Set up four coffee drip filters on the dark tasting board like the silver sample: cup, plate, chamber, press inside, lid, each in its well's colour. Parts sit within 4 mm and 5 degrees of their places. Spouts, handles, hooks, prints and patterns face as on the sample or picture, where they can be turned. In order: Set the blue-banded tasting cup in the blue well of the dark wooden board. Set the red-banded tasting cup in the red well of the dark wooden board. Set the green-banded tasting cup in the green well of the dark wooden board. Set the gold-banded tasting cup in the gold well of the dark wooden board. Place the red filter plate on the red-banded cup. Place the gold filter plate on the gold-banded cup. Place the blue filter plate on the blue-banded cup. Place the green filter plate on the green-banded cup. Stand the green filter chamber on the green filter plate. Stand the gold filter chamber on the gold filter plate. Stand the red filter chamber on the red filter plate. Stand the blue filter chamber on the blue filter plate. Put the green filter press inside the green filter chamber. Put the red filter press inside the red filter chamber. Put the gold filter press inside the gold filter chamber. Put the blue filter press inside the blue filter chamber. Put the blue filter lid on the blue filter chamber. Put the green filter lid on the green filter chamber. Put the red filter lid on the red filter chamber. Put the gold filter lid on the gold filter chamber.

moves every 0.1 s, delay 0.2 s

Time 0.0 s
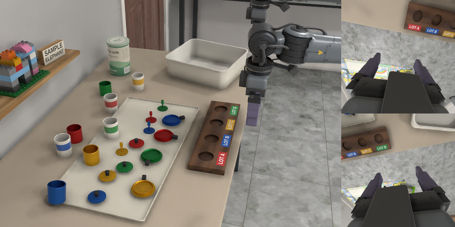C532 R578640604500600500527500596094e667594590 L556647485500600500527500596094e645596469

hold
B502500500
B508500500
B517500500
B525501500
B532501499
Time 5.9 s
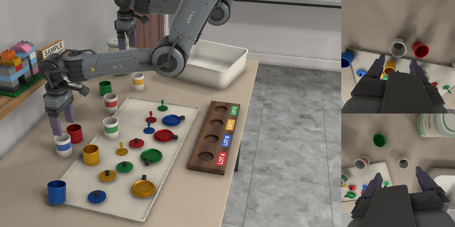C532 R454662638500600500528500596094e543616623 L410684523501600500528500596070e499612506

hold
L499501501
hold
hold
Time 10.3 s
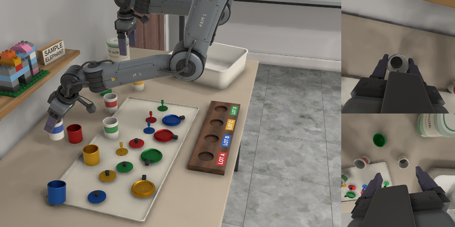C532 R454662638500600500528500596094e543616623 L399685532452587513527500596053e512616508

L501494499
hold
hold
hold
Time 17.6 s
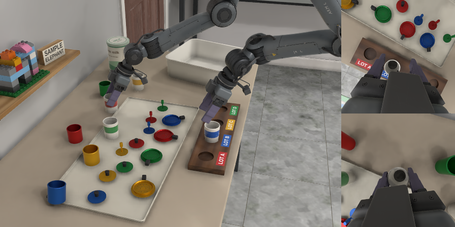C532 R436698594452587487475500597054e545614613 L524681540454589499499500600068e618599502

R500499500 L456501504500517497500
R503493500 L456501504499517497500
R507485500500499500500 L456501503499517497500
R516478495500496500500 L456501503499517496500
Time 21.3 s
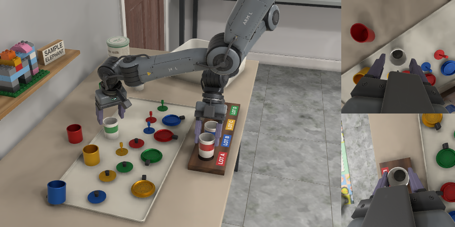C532 R527691510486587452404500527054e583618608 L445690547487597523587500549068e536613511

R500506500 L499513503500500500477
R500504500 L499509502
R500503500500500500511 L499505501
L500502501
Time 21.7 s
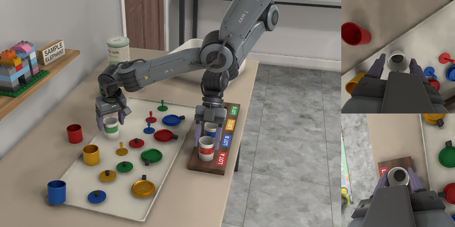C532 R527694510486587452404500527054e583618608 L444697549487597523587500549068e532611511

hold
hold
hold
hold
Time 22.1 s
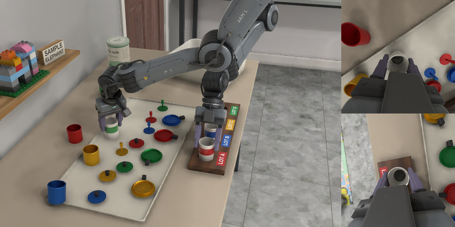C532 R527695510486587452404500527056e582618607 L444698549487597523587500549052e531610511

hold
L500500500500500500504
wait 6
R503483509
R504467520
R501469529501502499500
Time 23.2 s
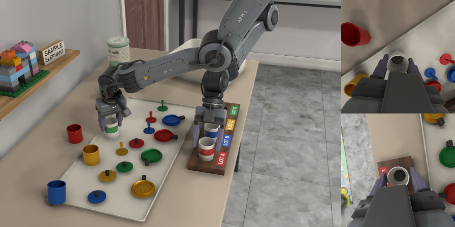C532 R527695510486587452404500527065e582618608 L444698549487597523587500549052e531610511

R493478533503505499503
R485487539504507498500
R479494544505507498505
R476499546505508498500
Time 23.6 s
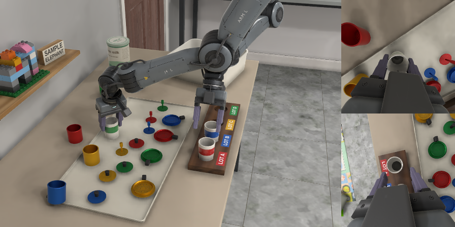C532 R526682522485588454405500530065e589617617 L444698549487597523587500549052e531610511

R475501545505508498500e507498503 L500499500
R475502545505508498500 L501492499
R475502545505508498500 L504484498500501500500
R475502546505508497500 L513476500500505500500
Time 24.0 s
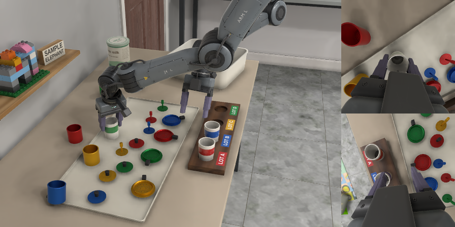C532 R516681542483591463409500541070e593617621 L444698549487597523587500549052e531610511

R475502545505508497500 L523471504500509500500
R476502544505508497500 L536476510500512500500
R475502546505509497500 L545484516500514500500
R475502546505509497500 L550491520500514499500
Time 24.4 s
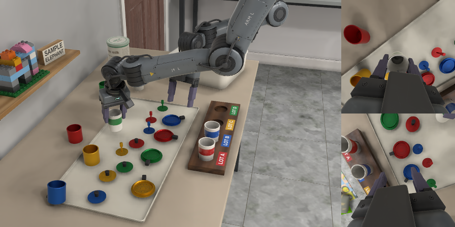C532 R505681562483594471415500552070e593616619 L450688549489597523590500543052e540614511

R476502545504508497500 L551496521500514499500
R475501545504508497500 L550499521500514500500
R476501545505508496500 L550500521500514500500e534501498
R475501546505508496500 L551500521501514499500e532500497
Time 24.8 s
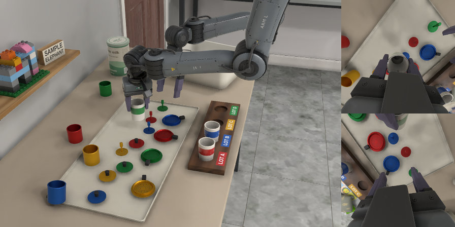C532 R494682582484597480422500563070e588617614 L471683557494597525597500523052e557617511

R475501545504508497500 L550500522501514500500e527500493
R475501545504508497500 L549500520500514500500
R476502545504508496500 L550500520500514499500
R476502546504508496500 L550500521500514500500
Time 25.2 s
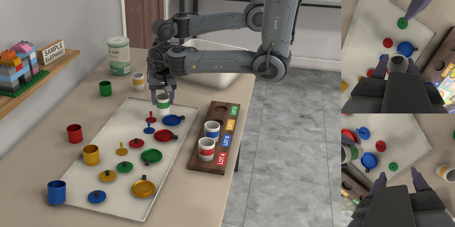C532 R483683602488599488430500572070e578618613 L494683567499597526600500502052e571617508

R476501546504508496500 L550499522500514500500
R476501544504508496500 L551500521500514499500
R477502544503508496500 L550500521500514499500
R480504539503507496500 L550501520501514500500
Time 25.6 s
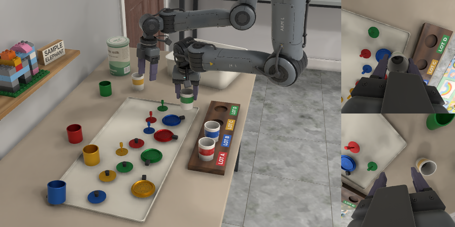C532 R472684622493600494440500580070e564618618 L516683576505597525598500480052e578617502

R484506531503506497500 L548503519501514500500
R490508519502504498500 L542508516500512499500
R495507509501502499500 L532513513500510499500
R498504503 L518513508500507500500
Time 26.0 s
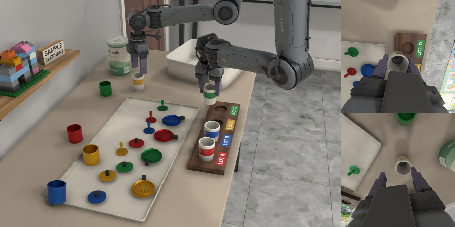C532 R463686639499600499449500586070e551615626 L538683585510597524591500459052e580617497

L507511502500504500500
R500500500500500500500 L502506500
hold
hold
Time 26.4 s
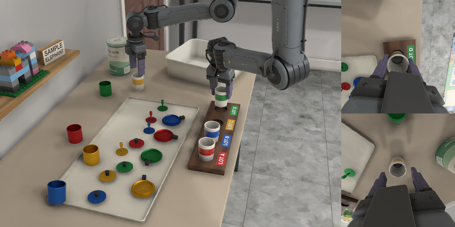C532 R462688642500600500450500587070e548614628 L548689589513597522586500449052e577618497

hold
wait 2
R500507499 L500503500
R499514499 L500507500
R500518499 L499509500
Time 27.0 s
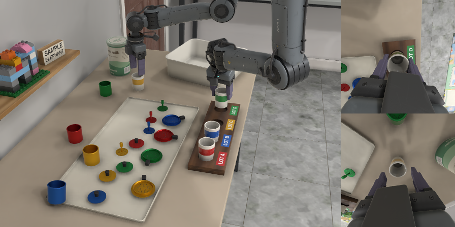C532 R462688642500600500451500587070e548614628 L548689589513597522586500449052e577618497

R500519499 L499510500
R500517500 L500508500
R499513501500500500477 L501506500
R500509500 L500505500
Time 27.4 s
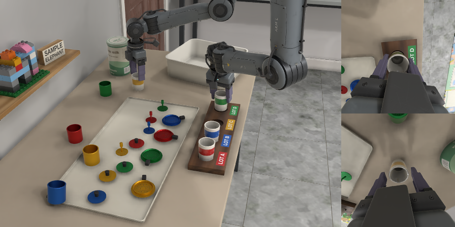C532 R462695641500600500450500587070e546613630 L548693589513597522586500449052e576618497

R500505500 L500504500500500500512
R500502500 L500502500
hold
hold
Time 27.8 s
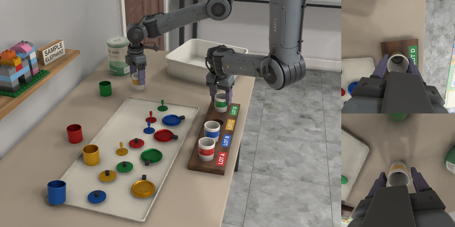C532 R462699641500600500450500587066e545613631 L548696589513597522586500449052e575618498

hold
R500500500500500500492
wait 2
R501492499 L498483496
R503484497 L494468492500499500504
R511481488 L488471486499496501500
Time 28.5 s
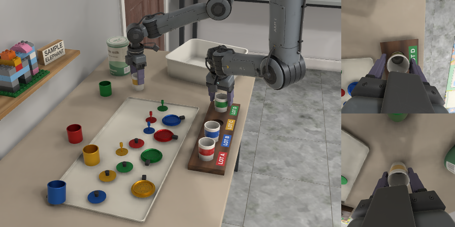C532 R461700642500600500450500587054e545613631 L548696589513597522586500449064e575618498

R520481479 L481481482498492501512
R530486470 L473491478496488501500
R535492465 L468499476496485502513
R537496463 L466505476496484502500
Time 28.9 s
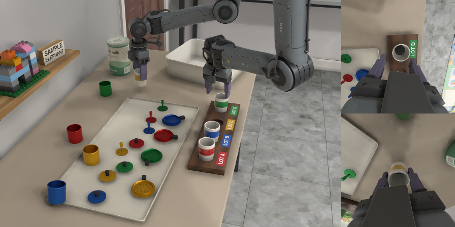C532 R466692637500600500450500587054e553616627 L542684584511597522589500455071e580617494

R536498462 L466508475495484501504
R537499463 L465509476495483501500
R537498464 L466509476496484501500
R537498463 L467509475496484501500
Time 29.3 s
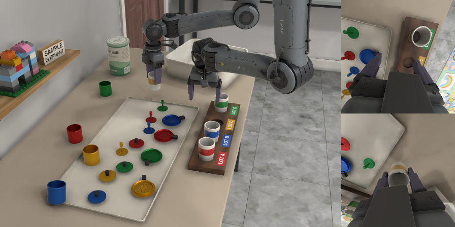C532 R483689620500600500450500587054e571619621 L528686573504598517597499477088e578618491

R537499463 L467509476495484501500
R536499463 L466509476495484500500
R536499463 L466509476495484500500
R537499463 L467510476495484499500
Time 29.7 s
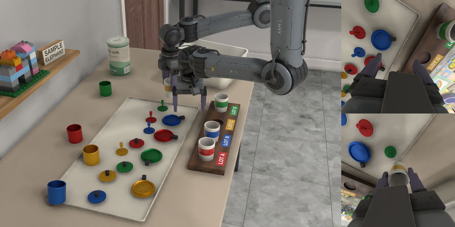C532 R499688604500600500451500587054e586618622 L513690561500599511600500503088e573618491

R537498463 L468511476496484499500
R536498463 L472511480496486499500
R536499463 L479511484497489499500
R537499463 L487510490498492500500
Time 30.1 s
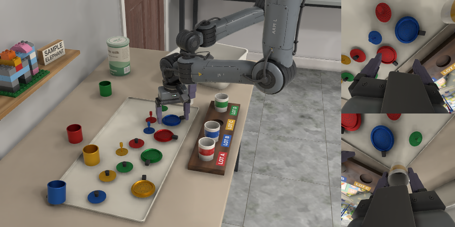C532 R516688587500600500451500587054e594615630 L498694551500600504596499527088e567619493

R536499463 L494508495498496500500
R533502468 L498504498499498500500
R526504475
R516506483
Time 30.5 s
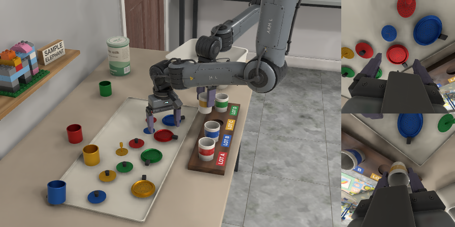C532 R532687571500600500451500587054e590614638 L492699546500600500592500539088e562619495

R508507491
R502504497
R501501499
L500501500
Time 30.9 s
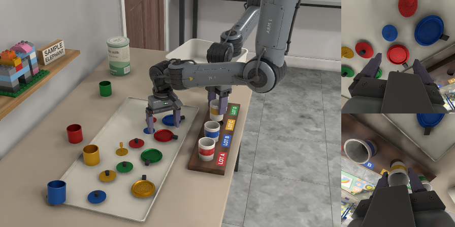C532 R540690563500600500450500587054e586615639 L492699546500600500592500540088e562619495

hold
hold
hold
R500503500 L500504500
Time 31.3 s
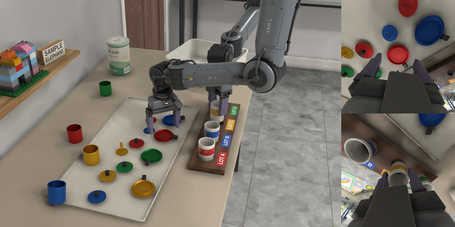C532 R541691563500600500450500587054e586615638 L492699546500600500592500540088e562619495

R500507499 L501510499
R499509499 L501513499e499500504
R499509499 L500513500
R500508500 L500512501
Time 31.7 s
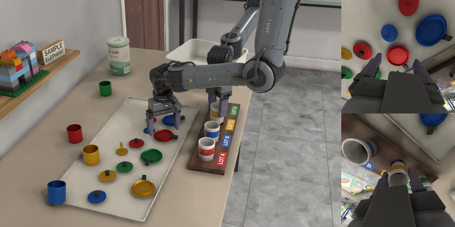C532 R540693563500600500450500587054e586615638 L492702545500600500592500540088e562619495

R500506499 L500509500500500500476
R500505499 L500506500
R500504500500500500510 L499505500
hold
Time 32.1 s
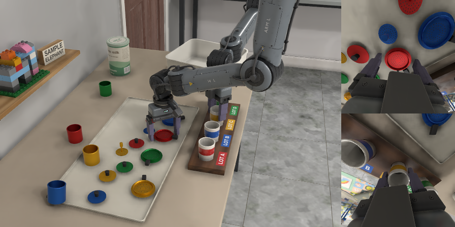C532 R540696562500600500450500587054e586616637 L492707545501600500592499540088e561619497

L500501500
hold
hold
hold
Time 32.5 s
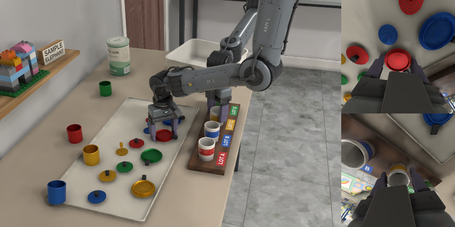C532 R540697562500600500450500587064e586616636 L492707546501600500592499540071e560619497

R500500500
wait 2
R500492500 L501493500
R500484500500500500511 L503484498
R500475500 L509475491500499500500
R500471500500500500525 L516470483500498500500
R501477500 L526472475500497500500
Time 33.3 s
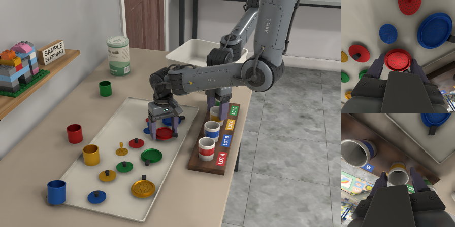C532 R540693562500600500450500587064e586615637 L492704545500600500592500540071e562619496

R501486500 L532475469500497500500
R500493500 L536478466500497500500
L537481464499497500500
L537483464499497500500
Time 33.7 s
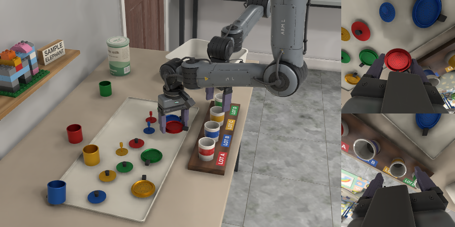C532 R540683562500600500450500587089e586615639 L503692535500600501590500543071e577617487

L536485465500497499500
L532491469500497499500
L526497475
L516503484499499500500
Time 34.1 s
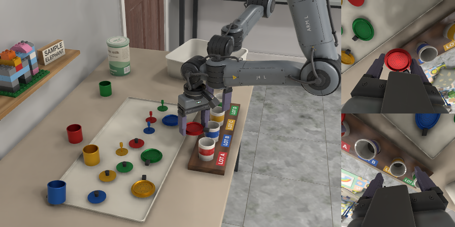C532 R540683562500600500450500587089e586615639 L519684520500600500588500547071e597610478

L508507492500499500500
L503505498500499500500
L501502500
hold
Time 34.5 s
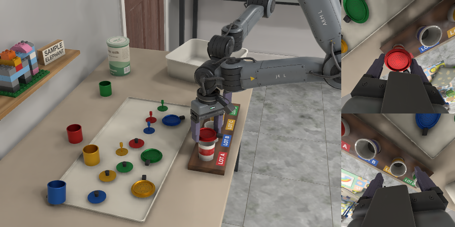C532 R540683562500600500450500587089e586615639 L527684512500600500587500549071e606605475

L499500500
hold
hold
hold
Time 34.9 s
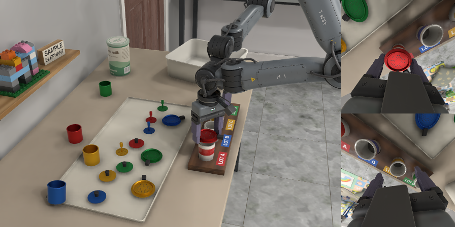C532 R540683562500600500450500587089e586615639 L527685512500600500587500550071e606605475

L500503500
L500506500
L500508500
L501508500
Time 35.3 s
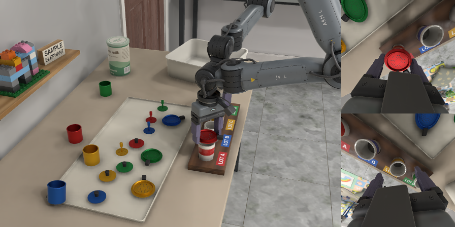C532 R540683562500600500450500587089e586615639 L527686512500600500587500550071e606605475

L501507500
L500506500
L500504500
L500503501500500500512
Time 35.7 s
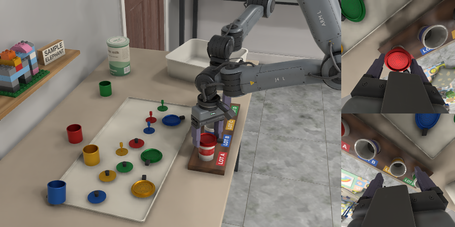C532 R540683562500600500450500587089e586615639 L527689512500600500587500550071e605606475

hold
hold
hold
hold
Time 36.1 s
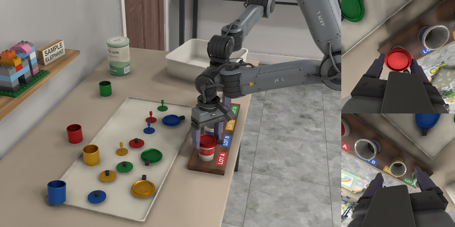C532 R540683562500600500450500587089e586615639 L527690512500600500587500550079e604606475

hold
R493499501500499500500 L500488499
R485498503500497500500 L498477498
R474503505500495500500 L488477492500499500500
R463508508500493500500 L476484484500497500496
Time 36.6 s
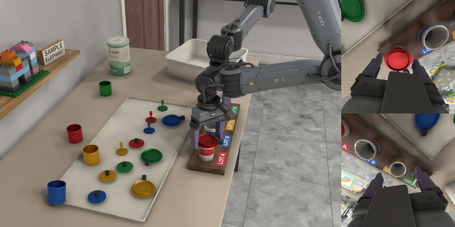C532 R539683563500600500450500587089e586615639 L527688512500600500587500550083e605606475

R454512510500491500500 L465495476500495500500
R451515511500490500500 L460506471500494500493
R451516510500490501500 L458512470500494500500
R453517510500491501500 L458514470499494500500
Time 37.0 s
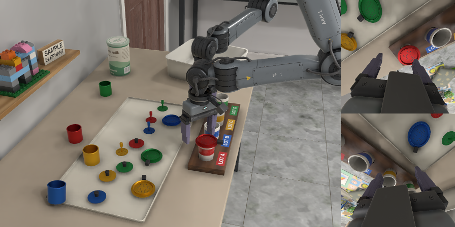C532 R524686566500600500441500581089e586617630 L518681505500600500584500554083e604608486

R459519509500492500500 L458515470499494500500
R469519506500493500500 L458515469500494501500
R482516504500495501500 L459515470500494501500
R493511502 L461516471499494500500
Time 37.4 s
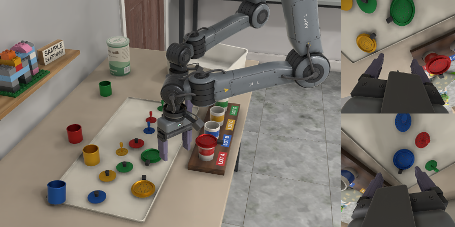C532 R504694570500600500430501572089e575619621 L499688492501600500579499561076e588615495

R499506501500499500500 L466516474499494500500
L473515480500495500500
L484513488500497501500
L493510494
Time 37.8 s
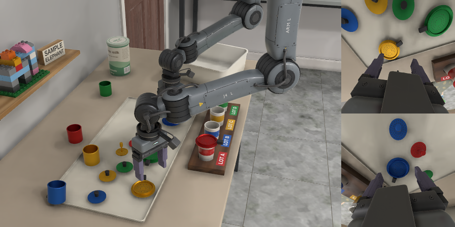C532 R499699571500600500427500568089e570619620 L482695479501600500573499568076e569619493

L499506498499499500500
hold
hold
hold
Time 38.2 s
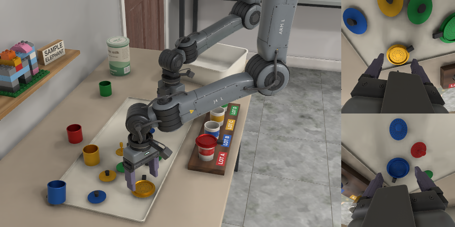C532 R499699571500600500427500568089e570619620 L478699476500600500571500571076e563619491

hold
R500505500 L500503500
R499510500 L500507500
R499512499 L500509500
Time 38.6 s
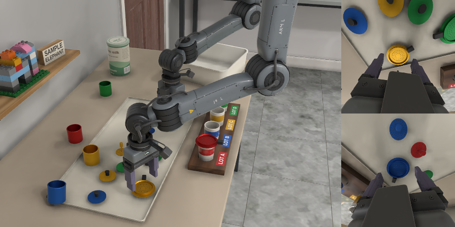C532 R499699571500600500427500568089e570619620 L478699476500600500571500571076e563619491

R500513499 L499509500
R500511500 L500508500
R500508501500500500475 L500507500500500500476
R500506500 L500505500e498500504
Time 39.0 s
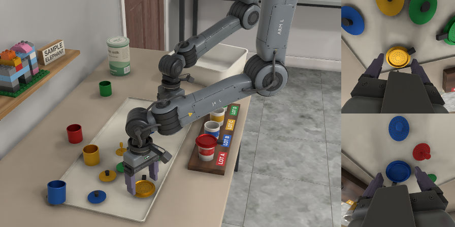C532 R499705571500600500427500568089e568618620 L477703476500600500571500571076e562619490

R500505500 L500503500e499500504
Le500500501
R500501500 L500501500
hold
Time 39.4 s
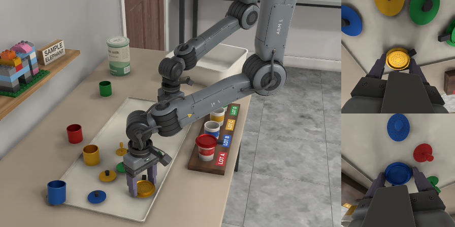C532 R498707571500600500427500568072e567618619 L477705476500600500571500571060e561618491

hold
hold
R500500499500500500504 L500501500500500500504
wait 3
R500496500 L501493500
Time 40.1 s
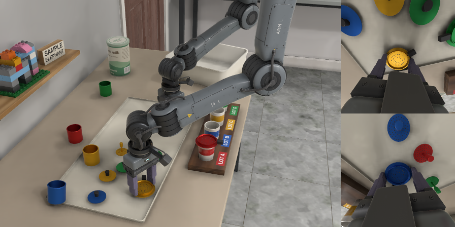C532 R498707571500600500427500568071e566618619 L477705476500600500571500571059e561618491

R500491500 L502484501500501500500
R501486501 L504477505500506500500
R500483501 L508473511500512500500
R500486501 L514474520500516500500
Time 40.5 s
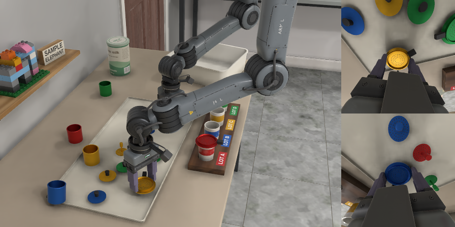C532 R498705571500600500427500568071e567618620 L478700476500600500572500569059e562619491

R500492500 L519478526500518500500
L522484530501519499500
L523488532501518499500
L523490533500518500500
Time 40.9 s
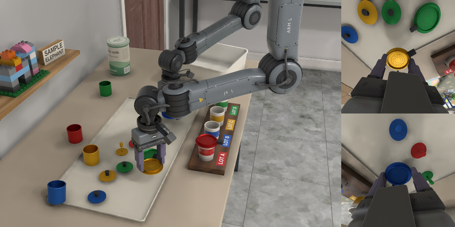C532 R498700571500600500427500568071e570619620 L485690486500600500587500549059e572618493

L524492533500518500500
L525494532500519500500
L524494533501519500500
R500499500 L524494533501518500500
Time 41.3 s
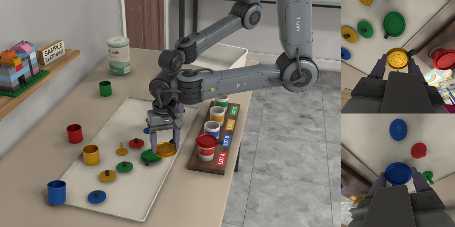C532 R498700571500600500427500568071e569619620 L495685500500600500597500523059e582617492

L524493533500518500500
L524493532500518499500
L523494532501518499500
L523494534501519500500
